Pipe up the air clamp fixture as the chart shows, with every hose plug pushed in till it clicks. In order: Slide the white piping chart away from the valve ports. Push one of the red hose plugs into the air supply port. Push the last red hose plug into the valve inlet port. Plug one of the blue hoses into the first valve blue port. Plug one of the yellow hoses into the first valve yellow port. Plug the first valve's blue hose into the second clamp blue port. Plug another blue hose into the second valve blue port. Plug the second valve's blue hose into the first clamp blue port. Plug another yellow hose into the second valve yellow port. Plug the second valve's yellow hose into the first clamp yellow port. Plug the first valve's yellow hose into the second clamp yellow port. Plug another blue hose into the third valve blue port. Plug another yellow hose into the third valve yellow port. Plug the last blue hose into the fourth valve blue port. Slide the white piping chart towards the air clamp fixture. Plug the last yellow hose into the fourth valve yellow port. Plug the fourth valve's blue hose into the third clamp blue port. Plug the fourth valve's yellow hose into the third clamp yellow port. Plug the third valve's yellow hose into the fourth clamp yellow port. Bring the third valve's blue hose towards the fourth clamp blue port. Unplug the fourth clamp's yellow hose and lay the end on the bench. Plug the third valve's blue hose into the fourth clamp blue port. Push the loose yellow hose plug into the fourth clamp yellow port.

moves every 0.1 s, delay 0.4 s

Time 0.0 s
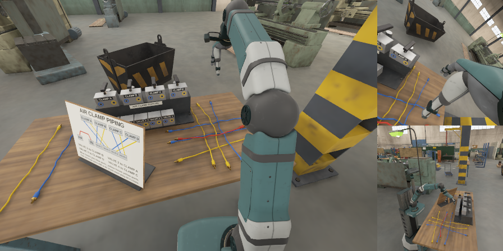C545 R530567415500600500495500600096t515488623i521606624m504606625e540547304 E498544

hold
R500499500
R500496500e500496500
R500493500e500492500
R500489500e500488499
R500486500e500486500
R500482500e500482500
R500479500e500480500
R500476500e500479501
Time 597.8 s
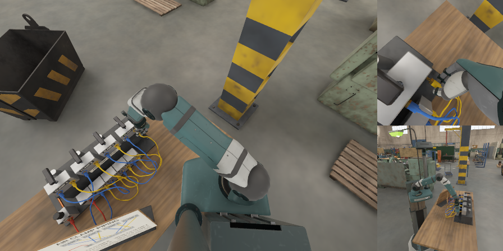C564 R421705336450578463552561560006t513536624i521560625m504555625e481578304 E503563

R493498505
hold
R494498505
R496498503
R498498501
R500498499
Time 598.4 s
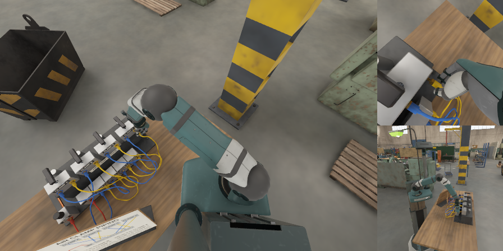C564 R421705336450578462552561559006t511537623i521560625m504555626e480579305 E503563

R502498497
hold
hold
hold
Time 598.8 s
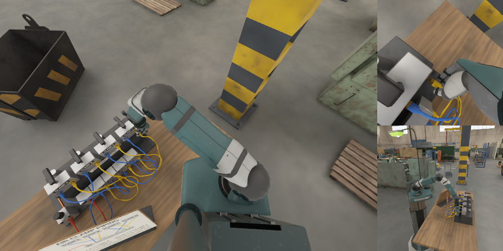C564 R421705336450578463552562560006t512537624i521560625m504555626e481578304 E503563

R500499500499503499500
R500498499498505498500
R498498500498504498500
R497499502499502499500
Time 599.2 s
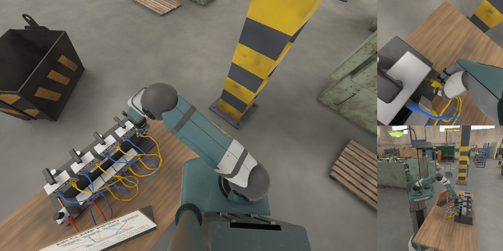C564 R422705335450578463551562560005t512537623i521560625m504555625e481577304 E503563

R496500504
R495499505
R495499505
hold
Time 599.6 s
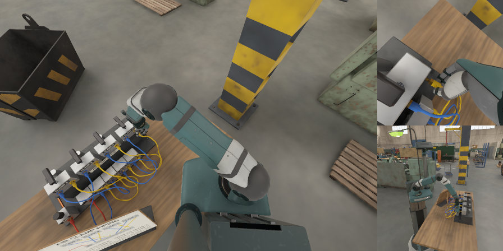C564 R421704335449578464556562556005t512537623i521560625m504555625e481578304 E503563

hold
hold
R497498502
R500498500
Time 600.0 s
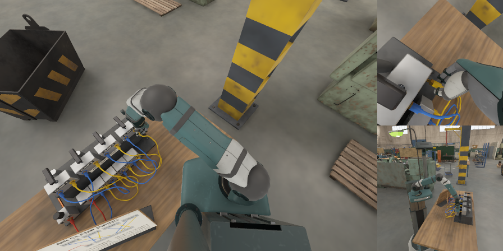C564 R421705336450578464556562555005t510538623i521560625m504555626e480579304 E503563

R502499500
R503499500
hold
hold
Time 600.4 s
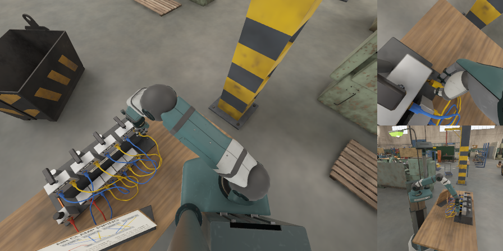C564 R421704336450578464556562555005t511538623i521560625m504555626e481578304 E503563

hold
R501501501
R502501502
R501501502500501500500
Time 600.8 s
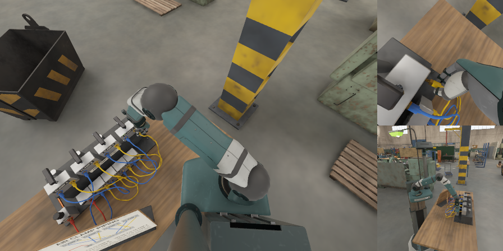C564 R422704336449578464556562556005t511538623i521560625m504555626e481577304 E503563

R499500502
R497500502
R497499502
R497499502
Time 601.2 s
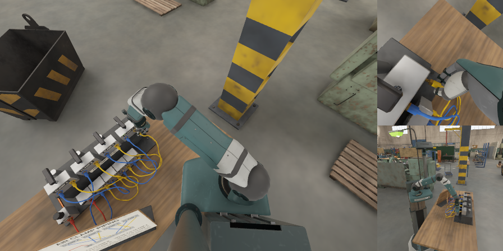C564 R422705336449578464556562555005t511538623i521560625m504555626e481578304 E503563

R497500502
R497500502
hold
hold
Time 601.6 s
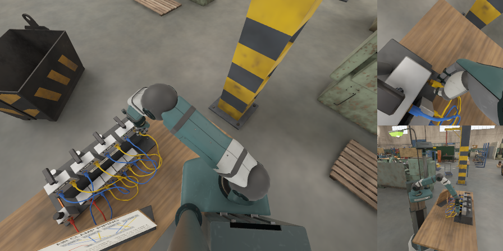C564 R421705337449578464556562555004t511538623i521560625m504555625e481578305 E503563

R496499501
R495499501
R494499502
R493499502501499501500
R493499503
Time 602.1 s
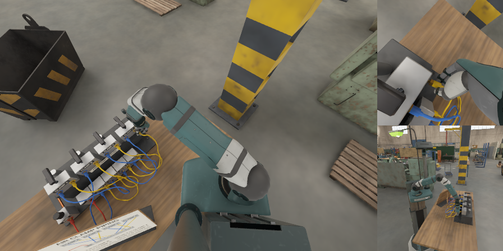C564 R421705337449578464556562555004t511538623i521560625m504555626e481579305 E503563

R494499503
hold
R496498504
hold
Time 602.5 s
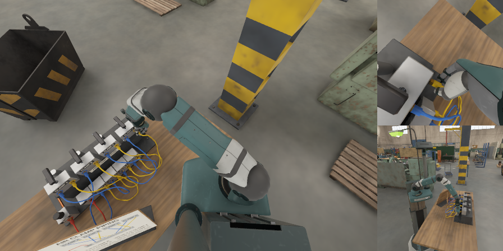C564 R420705337449578464556562555003t511539623i521560625m504554625e480580304 E503563

hold
hold
R498499502t503509497i500492498m500497499
R499500501t500499500i500499500m500500501
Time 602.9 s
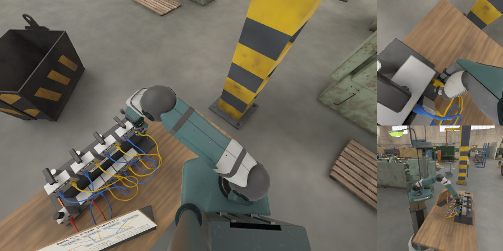C564 R419705337449578464556562555000t512541622i521559625m504553625e480580305 E503563

R500501500t500498500i500502500m500502500
R500500501500499500500t500496500i500504500m500505500
R500497503499498499500t501490501i500509500m500512500
R501495504499497497500t503489501i500509500m500515500
R503496503498496497500i500503499m500513499
R504498501498496497500t502496501i500499500m500506500
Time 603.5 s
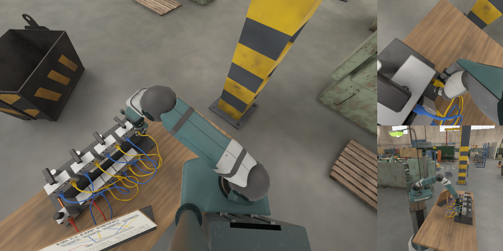C564 R419705336449578464556562556004t511538623i521561626m504554625e480580304 E503563

R503499499m500500501
Rm500497501
Rt501500500
hold
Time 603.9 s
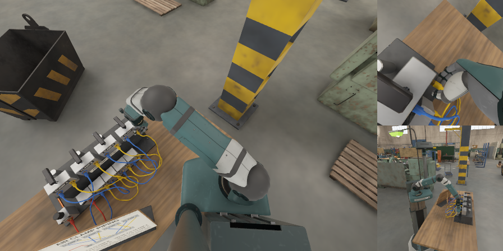C564 R420704337454579460555561557026t514528624i521568625m504569625e481580305 E503563

R501500500
hold
R502499500
hold
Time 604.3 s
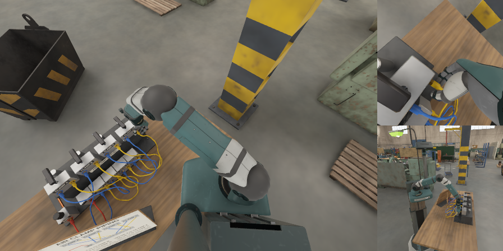C564 R421704337455579459555561557025t515527624i521567626m504567626e481580305 E503563

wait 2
Rt500504500i500494500m500495500
hold
Ri500494500m500494500
Rt500504500i500498499m500494499
Rm500494499
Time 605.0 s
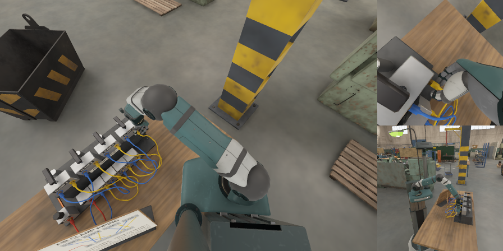C564 R421704337455579459555561557025t515527624i521567626m504567626e481580305 E503563

Rt500504500m500495500
Rt500504500m500496500
Rt500503499i500499500m500500499
Rt501512496i500492498m500496498
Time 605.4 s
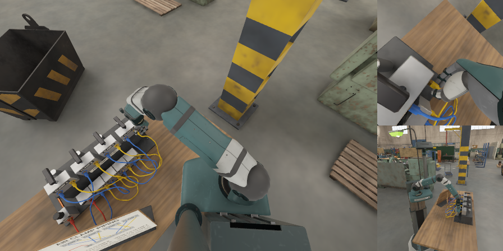C564 R421704337455579459555561557013t515532624i521561625m504560625e481580305 E503563

Rt502521492i499486495m500493496
R499500500t502523491i499485495m500492497
R497500502499500499500
R496500503
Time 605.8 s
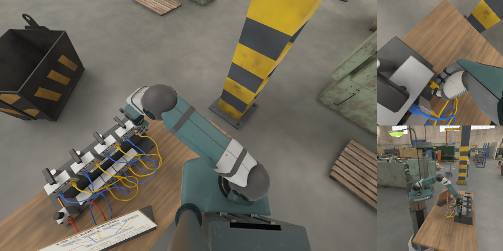C564 R421704337455579459555561557010t515534624i521561625m504558625e481580305 E503563

R494499504499500499500m501492497
R493499505499500499500i500485494
R491499506499500499500
R490499507
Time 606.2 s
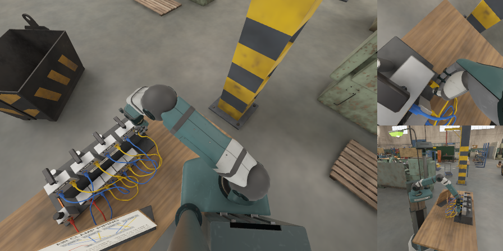C564 R420704337456580459556560557007t514536624i521559625m503557625e480581305 E503563

R489498507
R488498508
R486498509
R485497509
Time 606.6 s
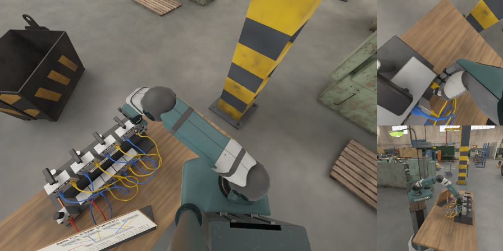C564 R419704338458580457558560556006t512537623i522559625m504557626e479583306 E503563

hold
hold
hold
R488497507
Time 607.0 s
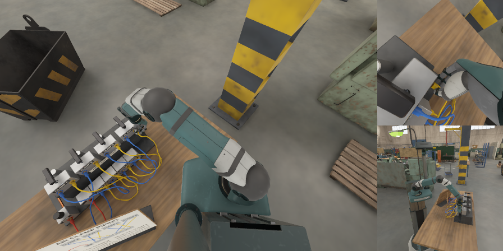C564 R418704339459580457558560555006t510538623i522559625m503558626e478584307 E503563

R489496507
hold
R489496507
hold
R489498505
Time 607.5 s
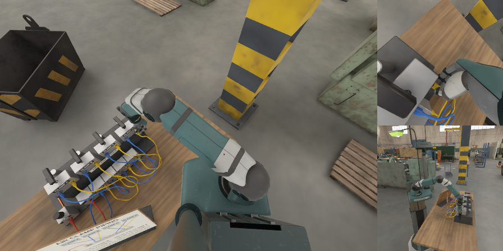C564 R418703339459580457558560555006t510539623i522560625m503559627e478584307 E503563

R489499505
R491500504t506517494i498485495
R493500505t505514495i498487496m501490496
hold
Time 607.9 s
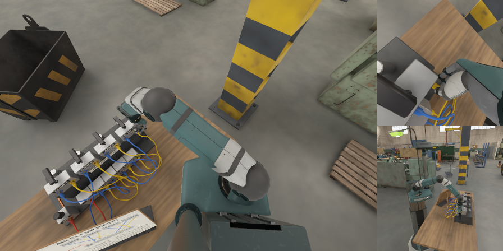C564 R418703339459580457558560555005t511539623i522560625m503559627e479584306 E503563

Rt506517494i498486495
R492499503t506518493i499485494m502489495
hold
Rt506520492i499483493
